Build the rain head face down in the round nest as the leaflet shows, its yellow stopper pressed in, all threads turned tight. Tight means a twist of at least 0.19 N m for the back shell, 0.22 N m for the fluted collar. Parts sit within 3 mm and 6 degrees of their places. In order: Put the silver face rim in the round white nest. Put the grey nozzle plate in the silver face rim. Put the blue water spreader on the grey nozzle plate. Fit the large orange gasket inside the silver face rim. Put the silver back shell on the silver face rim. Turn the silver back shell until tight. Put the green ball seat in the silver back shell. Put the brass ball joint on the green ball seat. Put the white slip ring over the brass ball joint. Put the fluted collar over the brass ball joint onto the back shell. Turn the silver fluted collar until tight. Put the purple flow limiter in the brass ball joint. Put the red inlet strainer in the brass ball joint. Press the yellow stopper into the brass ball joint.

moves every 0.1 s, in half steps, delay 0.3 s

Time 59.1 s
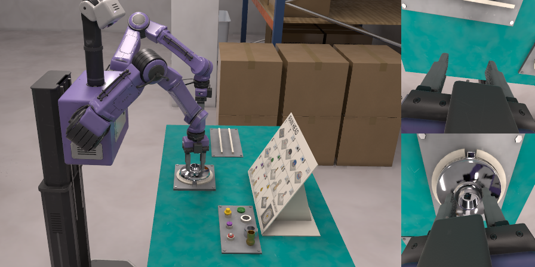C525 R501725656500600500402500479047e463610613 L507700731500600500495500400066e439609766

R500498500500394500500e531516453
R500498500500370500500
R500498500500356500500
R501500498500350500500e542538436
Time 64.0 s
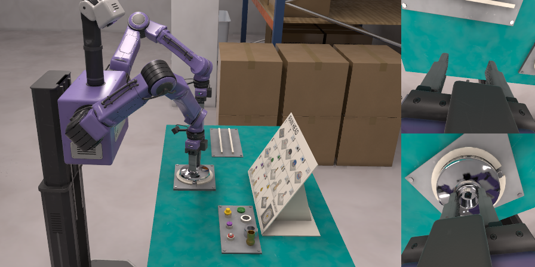C525 R501725656500600501456500410035e471615600 L507700731500600500495500400066e440609766

R500504497498588499500
hold
R500504497500520500500
hold
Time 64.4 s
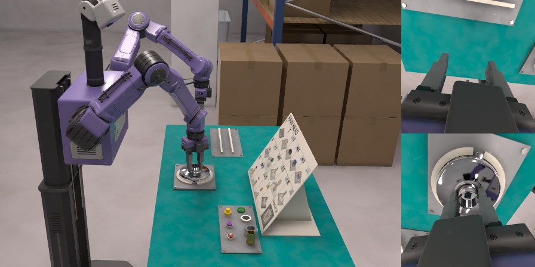C525 R501725657500600500406500465035e465610609 L507700731500600500495500400066e439609766

hold
hold
R501504498500498500512
hold
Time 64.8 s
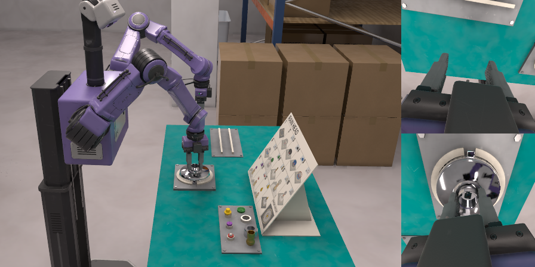C525 R501725656500600500402500479035e463609612 L507700732500600500495500400066e439609766

hold
R500498500500500500500
R497498500500482500500
R498496499500448500500
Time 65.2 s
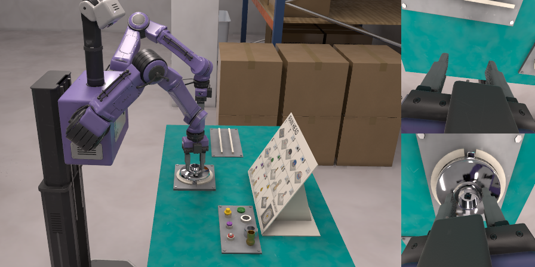C525 R501726656500600500402500478047e463610612 L507700731500600500495500400066e439610766

R500496500500410500500e527514460
R500498500500378500500
R500500500500360500500e543530439
R500500500500352500500
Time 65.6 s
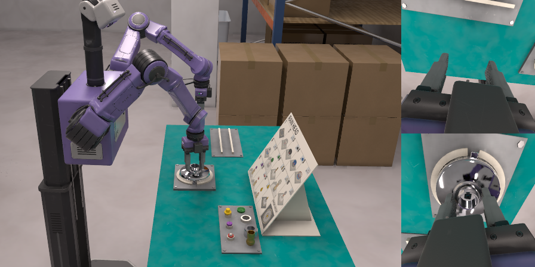C525 R501725656500600500407500464047e464610611 L507700731500600500495500400066e439609766

R500500500500350500500e541542438
R501500498500348500500
R501500498500348500500e537550439
R501500498500348500500
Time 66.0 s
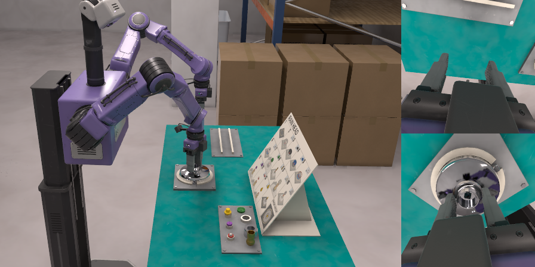C525 R501725656500600500456500410047e470614602 L507700731500600500495500400066e439609766

R501500498500348500500e532556448
R500500500500348500500
R500500500501346498500e525558456
R500500500501346498500
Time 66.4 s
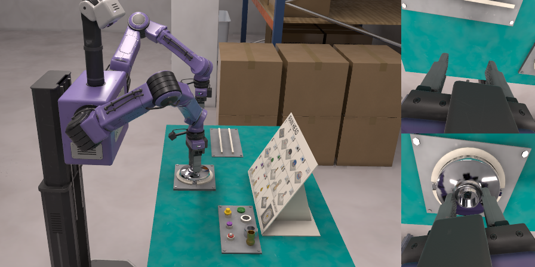C525 R501725656500600500538500407047e476621593 L507700731500600500495500400066e439609766

R501500498500346500500e520558462
R501500498500348500500
R501500498500348500500e515558471
R500500500500348500500
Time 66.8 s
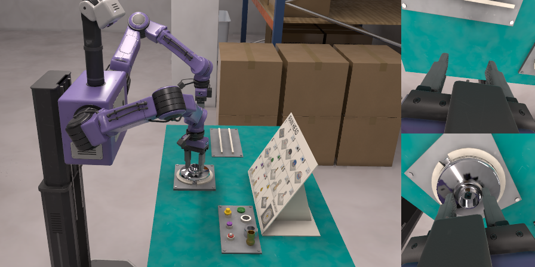C525 R501725656500600500594500467047e480630585 L507700731500600500495500400066e439609766

R500500500500354500500e511558478
R500500500501364498500
R500500500501394498500
R500500500501434498500
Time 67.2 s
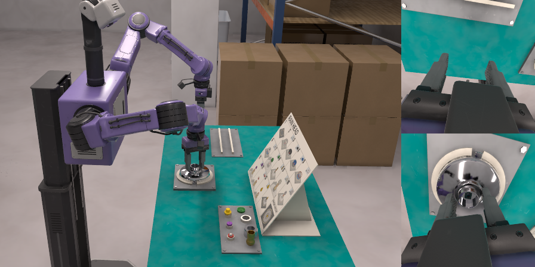C525 R501725656499600500588500548047e482639581 L507700731500600500495500400066e439609766

R500500500500468500500
hold
hold
hold
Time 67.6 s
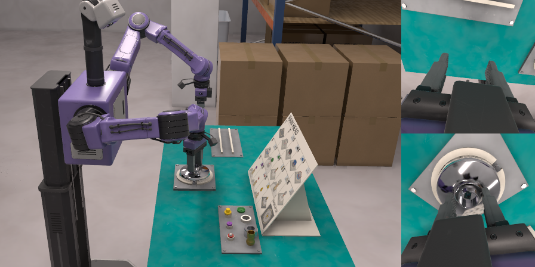C525 R501725656500600500550500587047e483645578 L507700731500600500495500400066e439609766

hold
R500500500500500500460
R500500500500500500460
R500500500500500500465
hold
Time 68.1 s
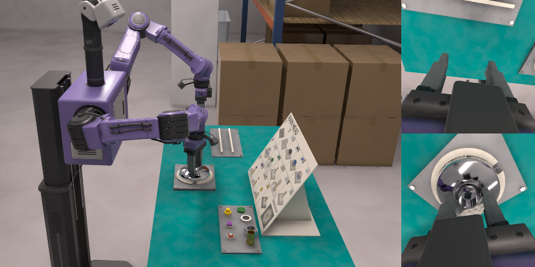C525 R501725656500600500547500588047e483646578 L507700731500600500495500400066e439609766

R500500500500520500500
R500502500500552500500e499488507
R500504500500590500500
R500504500500620500500e494462516
R500504500500640500500
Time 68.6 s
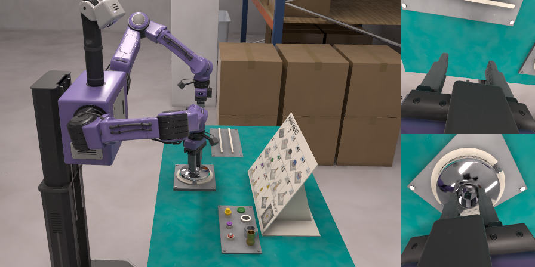C525 R501725656500600500549500587035e483645578 L507700731500600500495500400066e439609766

R500504500500648500500e489450525
R500504500499652502500
R500504500499654502500e486450531
R500504500499654502500
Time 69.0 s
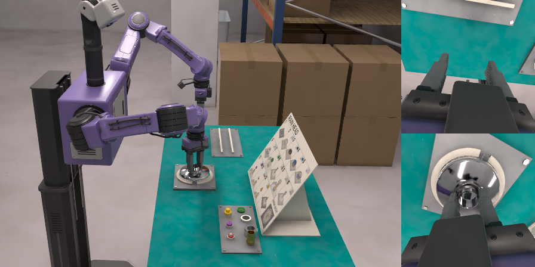C525 R501725656500600501588500548035e482640580 L507700731500600500495500400066e439609766

R500504500499654502500e483448538
R500502500499654502500
R500502500500654500500e475448544
R500502500500654500500
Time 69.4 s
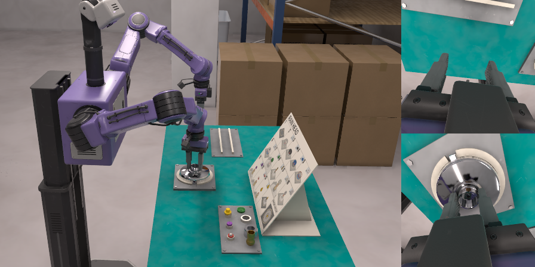C525 R501725656500600500594500466035e480631585 L507700731500600500495500400066e439609766

R500502500500654500500e469452550
R500502500500654500500
R500502500500654500500
R501502498500652500500e462458562
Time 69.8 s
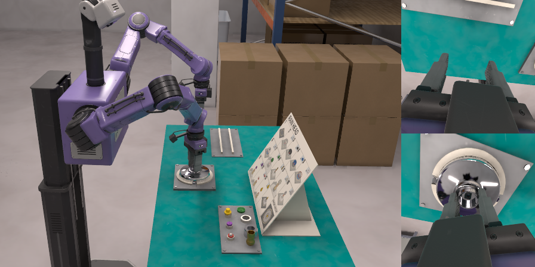C525 R501725656500600500537500407035e476622592 L507700731500600500495500400066e439609766

R501502498500652500500
R501502498500646500500e461470559
R501502498498636499500
R501502498498608499500
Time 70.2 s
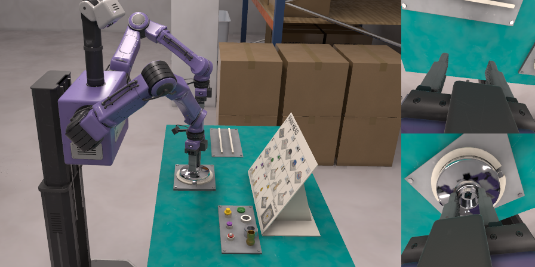C525 R501725656500600500455500411035e471615601 L507700731500600500495500400066e439609766

R501502498498568499500
R500502500500536500500
hold
hold
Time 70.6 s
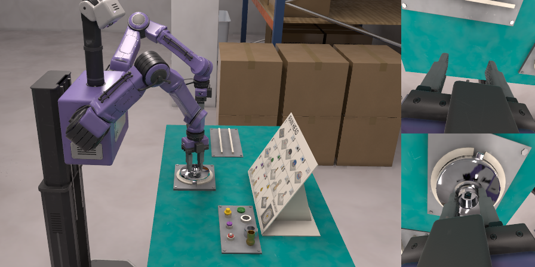C525 R501725656500600500407500464036e465610610 L507700731500600500495500400066e439609766

hold
hold
R498502499500500500512
hold
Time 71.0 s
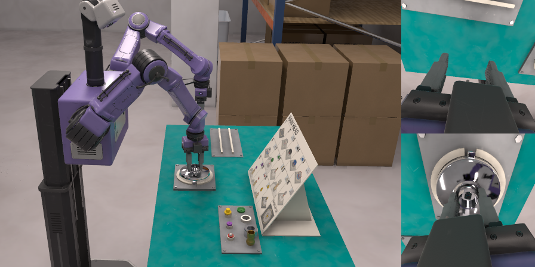C525 R501725656500600500402500478035e463610612 L507700731500600500495500400066e439609766

R501502498
hold
hold
hold
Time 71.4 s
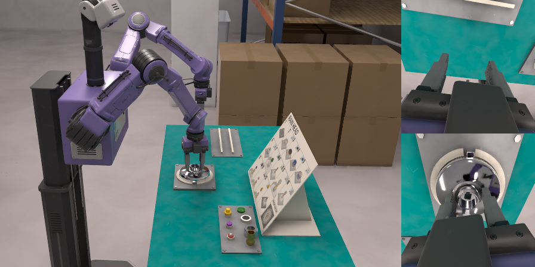C525 R501726656500600500402500479047e463610612 L507700731500600500495500400066e439610766

R500480500
R502464494500498500500e493484478
R517456475500490500500e497482458
R533460450500482500500e507488440
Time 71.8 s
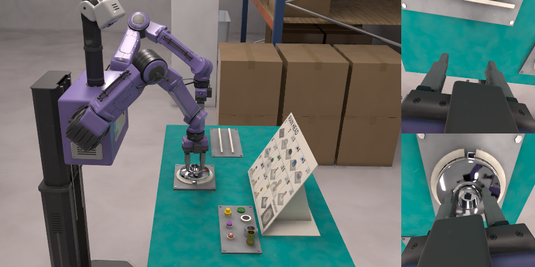C525 R501726656500600500402500478047e464610612 L507700731500600500495500400066e439609766

R554474423500474500500e519498424
R569486403500468500500
R578498390500464500500
R580504387500464500500
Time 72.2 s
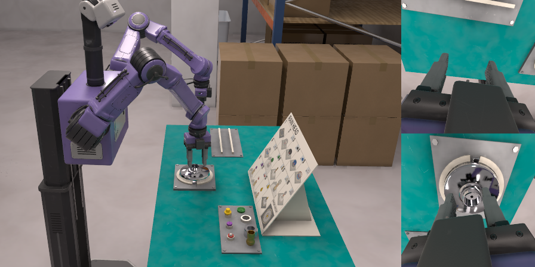C525 R504719652500600500404500473047e463607607 L507700732500600500495500400066e439609766

R580508384499462502500
R580510384500464500500e525540413
R580512384500462500500e524546415
R579514383498464499500e520550419
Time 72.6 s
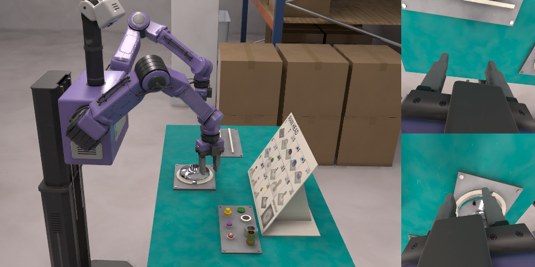C525 R516718635500600501411500455047e467609593 L507700731500600500495500400066e439609766

R580516384498462499500
R577520387498464499500
R572526396498466499500
R561534409498470499500
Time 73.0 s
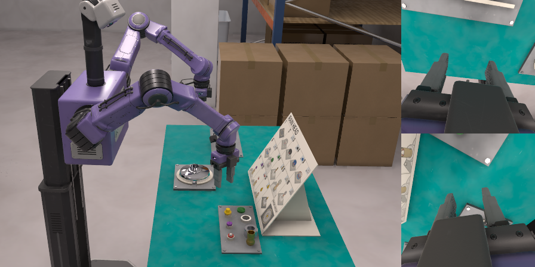C525 R528720616500600501422500437047e471616579 L507700731500600500495500400066e439609766

R542536436498478499500
R524536463500486500500
R512524484
hold
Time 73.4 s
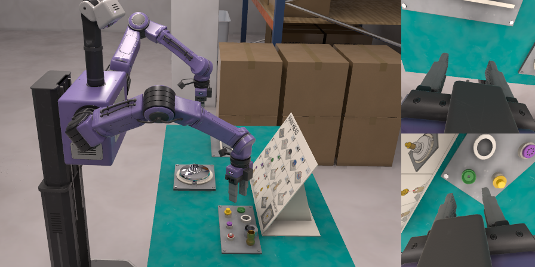C525 R539725600500600500435500424047e474625570 L507700731500600500495500400066e439610766

R501504498
hold
hold
R500512500500500500497
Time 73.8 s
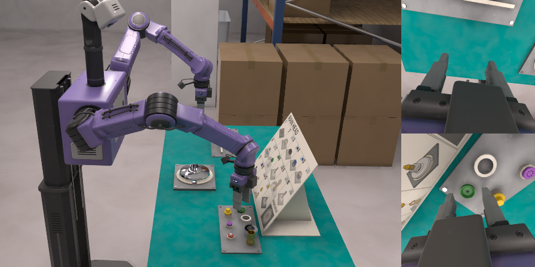C525 R541728597500600500438500421047e475630569 L507700731500600500495500400066e439610766

R500524503e507514501
R500532503e510520501
R500530503e509518502
Re506512502
R500510500
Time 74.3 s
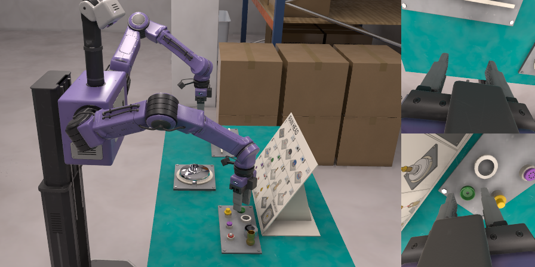C525 R541731597500600500438500421044e476630569 L507700731500600500495500400066e439610766

hold
hold
R500500500
hold
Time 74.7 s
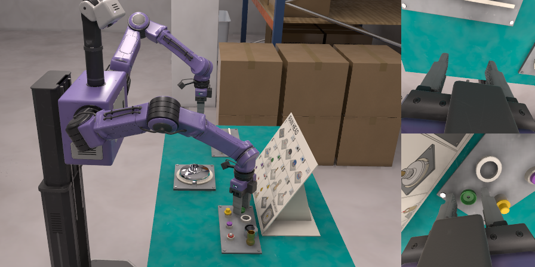C525 R541734597500600500438500421044e477633569 L507700731500600500495500400066e439610766

R500500500500500500478
hold
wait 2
R500498500
R500486500
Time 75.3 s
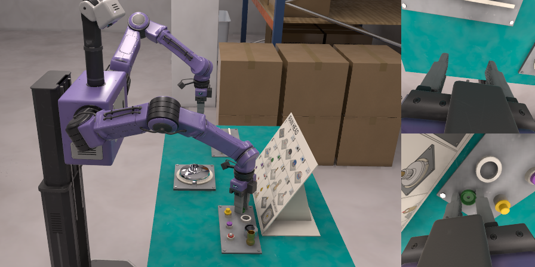C525 R541734597500600500438500421027e477633569 L507700731500600500495500400066e439610766

R499470502498498499500
R492444509500494500500
R482424524500486500500e478456494
R464422551500480500500e474448499
R444432579499472502500e475446510
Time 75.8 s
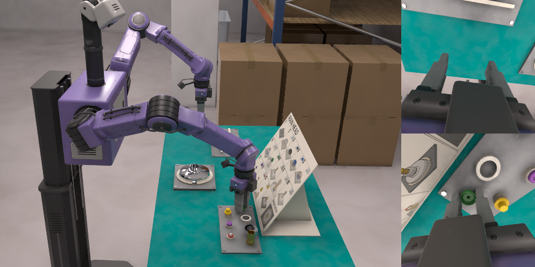C525 R541731597500600500439500421027e476632569 L507700731500600500495500400066e439610766

R427452601499468502500e479450524
R420468613499466502500e484458534
R416482618500466500500e489464540
R414490619502466501500e493470544
